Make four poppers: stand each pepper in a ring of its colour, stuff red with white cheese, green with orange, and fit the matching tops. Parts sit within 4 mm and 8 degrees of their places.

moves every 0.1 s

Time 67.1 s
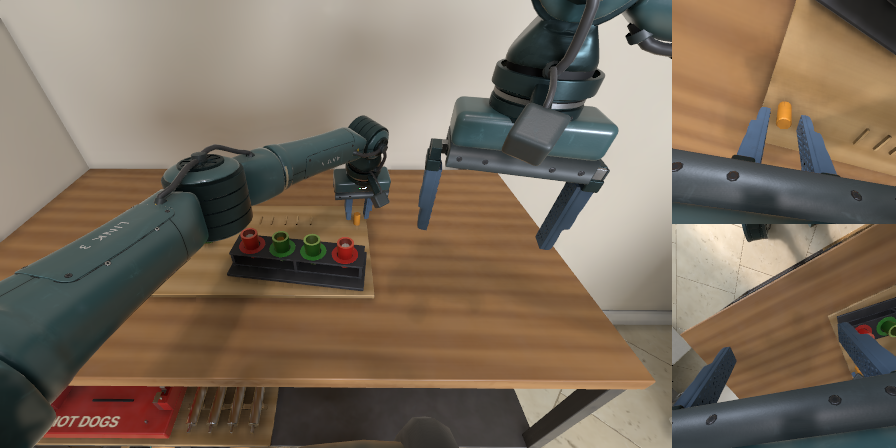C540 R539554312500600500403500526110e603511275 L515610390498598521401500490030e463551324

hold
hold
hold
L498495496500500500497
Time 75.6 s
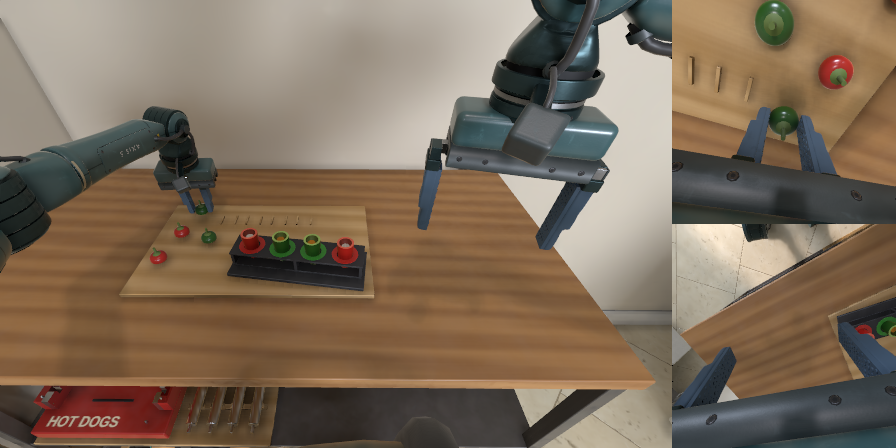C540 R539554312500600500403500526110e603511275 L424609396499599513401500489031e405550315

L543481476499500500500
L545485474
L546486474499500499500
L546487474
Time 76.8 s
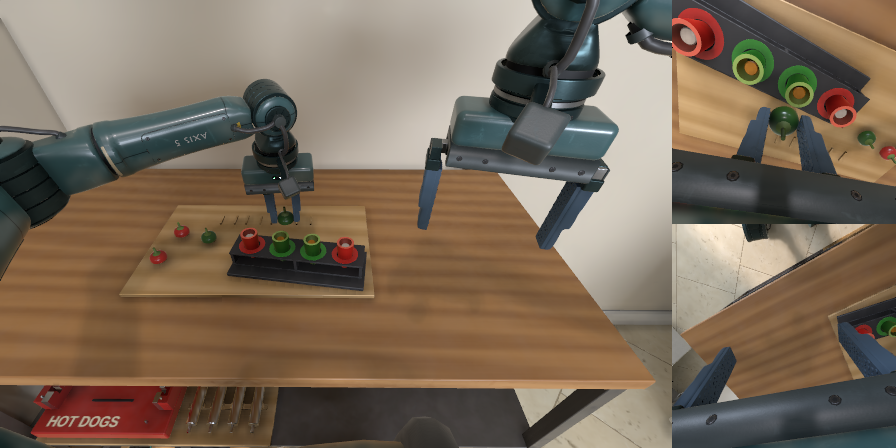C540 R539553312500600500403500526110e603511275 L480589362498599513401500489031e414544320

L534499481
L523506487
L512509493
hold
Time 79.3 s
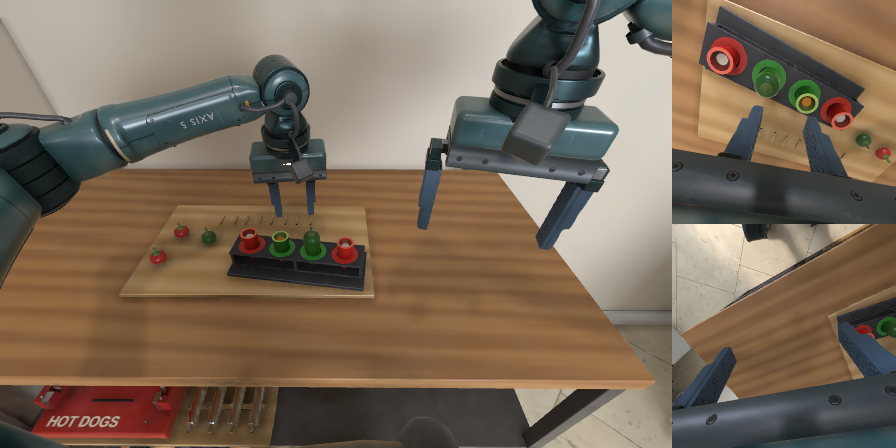C540 R539553312500600500403500526110e603511275 L481582360499600509401500490045e415541321

L450518516498500499500
L449519517498500500500
L450519517498500500500
L450519516498500500500
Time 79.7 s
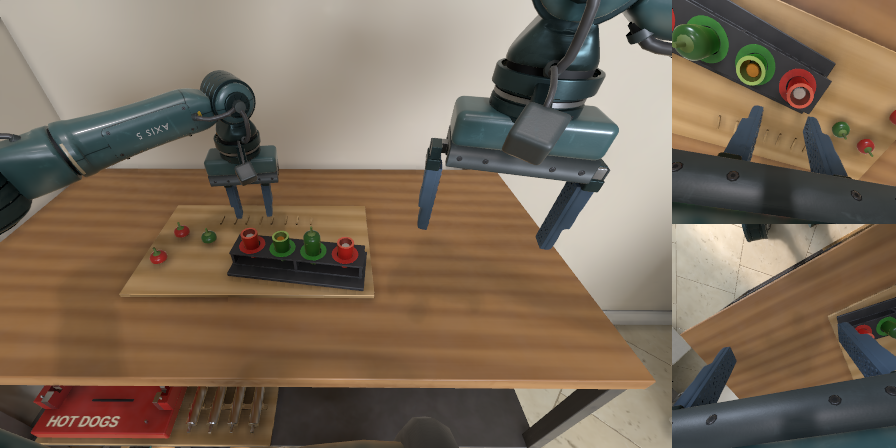C540 R539553312500600500403500526110e603511275 L461590367500600505401500490045e403544315

L450519516498500500500
L450519516498500500500
L454519515498500500500
L459517513
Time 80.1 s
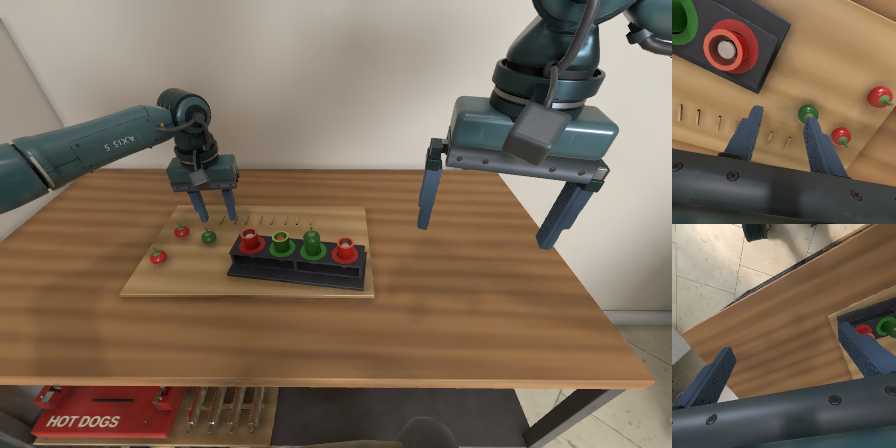C540 R539553312500600500403500526110e603511275 L441598374501600502401501490045e397546310

L470516509499500501500
L481514506499500501500
L492509503
hold
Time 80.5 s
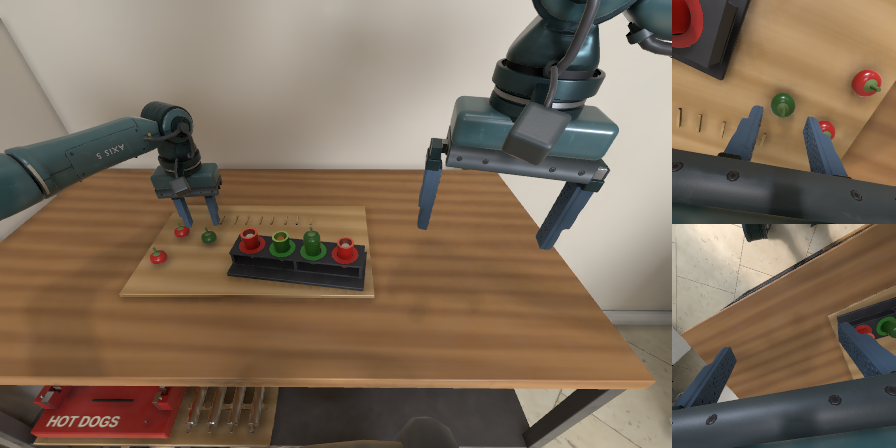C540 R539553312500600500403500526110e603511275 L432603377500600500401500490045e397548309

hold
hold
hold
L501511500
L502522500
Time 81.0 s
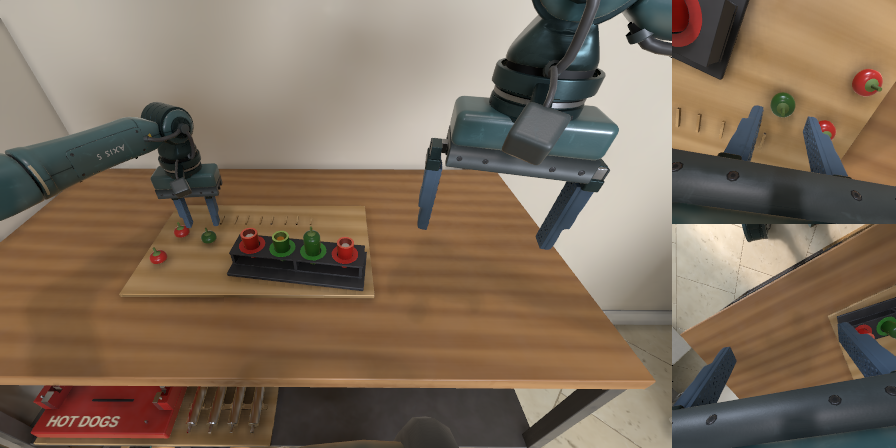C540 R539553312500600500403500526110e603511275 L432605377500600500401500490045e397549309

L501525500
L500520500
L499512499
hold
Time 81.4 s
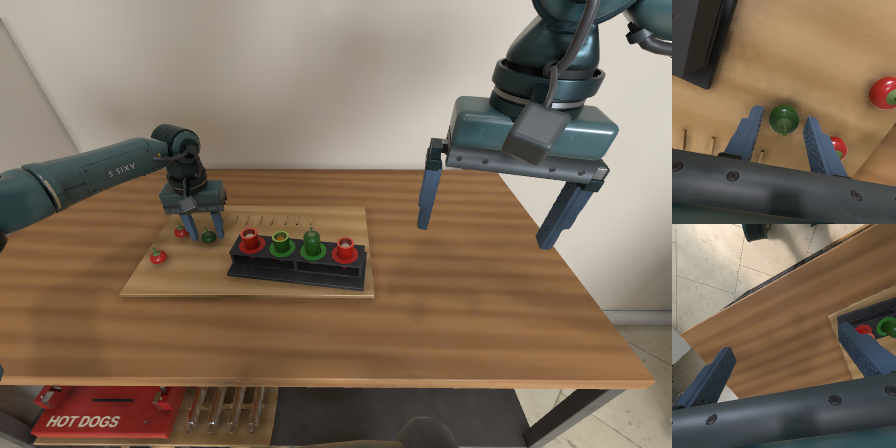C540 R539553312500600500403500526110e603511275 L432613377500600500401500490045e397552309

L500500500
hold
L500500500500500500485
L500500500e500496501
hold
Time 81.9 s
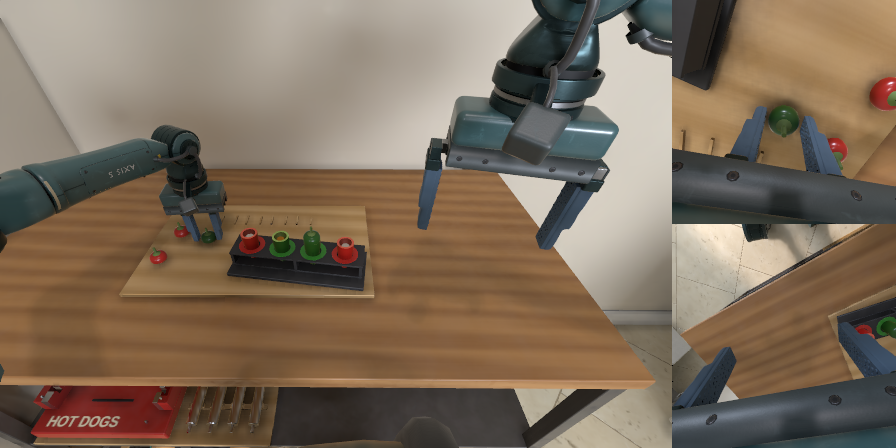C540 R539553312500600500403500526110e603511275 L432613377500600500401500490037e397551309

hold
L500498500500500500497
L502486500
L505472499
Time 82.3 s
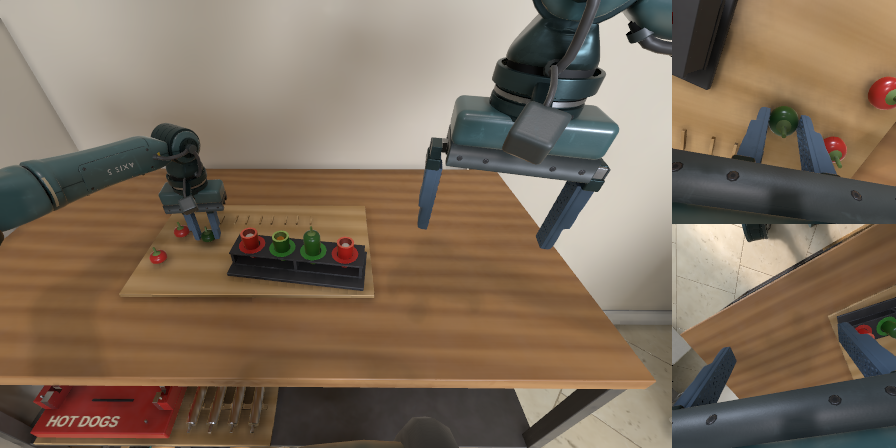C540 R539553312500600500403500526110e603511275 L433611377500600500401500490030e397550309

L513462496
L522461492500500499496
L532466488500500499509
L539474485499500500490
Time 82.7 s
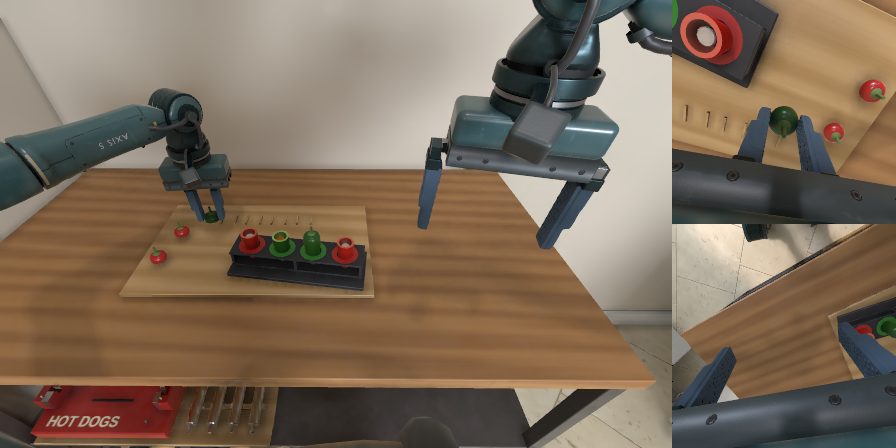C540 R539553312500600500403500526110e603511275 L440596374501600501401501490029e397545310

L544482483
L546488482499500500509
L546491481
L536493485
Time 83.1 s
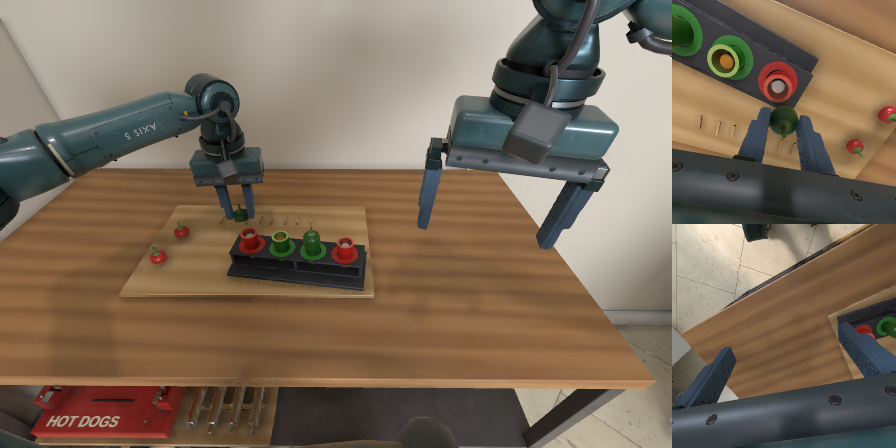C540 R539553312500600500403500526110e603511275 L456590367500600500401500489029e403544314

L519496493
hold
hold
L509502496
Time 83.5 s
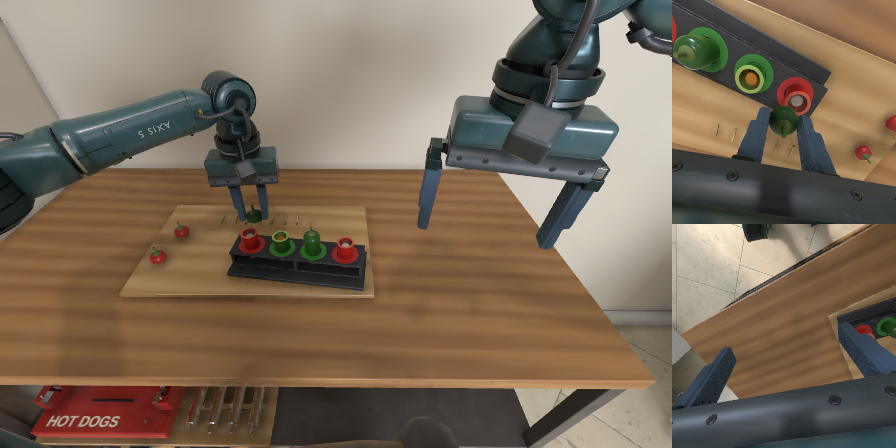C540 R539553312500600500403500526110e603511275 L463589364500600500401500490030e405544316

L518503492
L524505490
L523505491
L519504492
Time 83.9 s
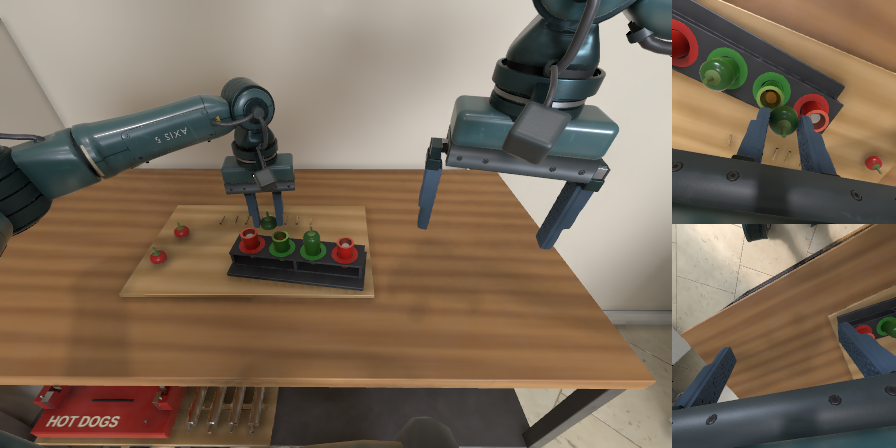C540 R539553312500600500403500526110e603511275 L470590361500600500401500489030e409545318

L514502494
L507501497
hold
hold
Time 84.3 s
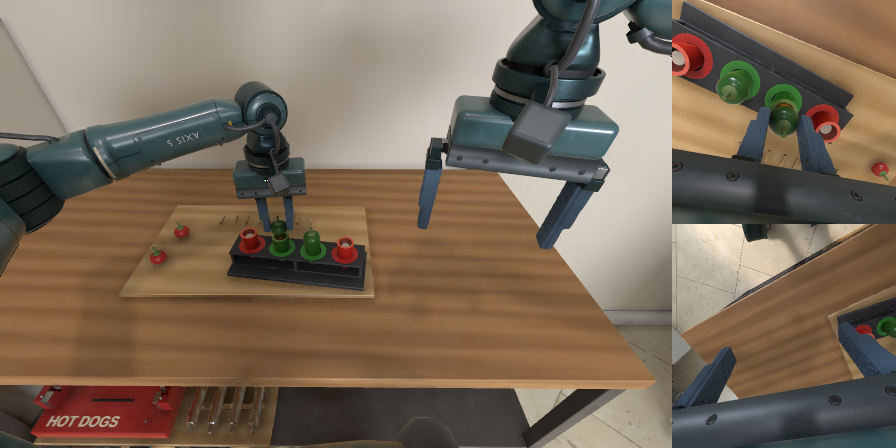C540 R539553312500600500403500526110e603511275 L475591359500600500401500489030e411545319

L500506500
L500512500
L499513500
L499509501
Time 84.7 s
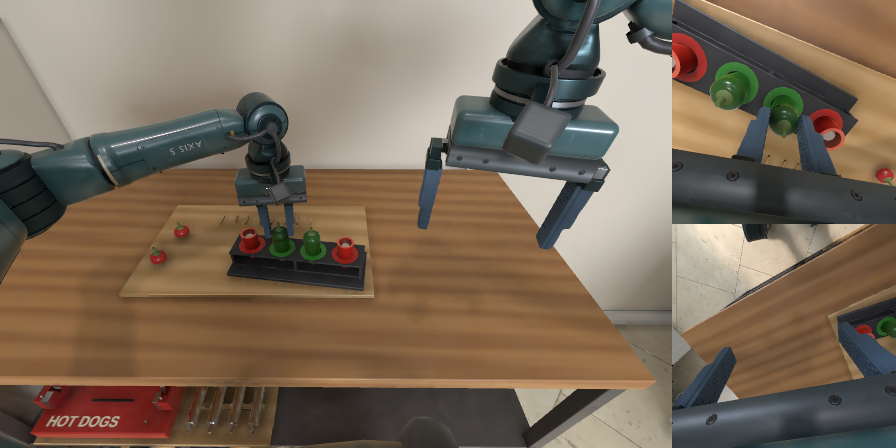C540 R539553312500600500403500526110e603511275 L475595359500600500401500490030e411547319

L500504501
hold
hold
L500501500
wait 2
L500501499500500500515
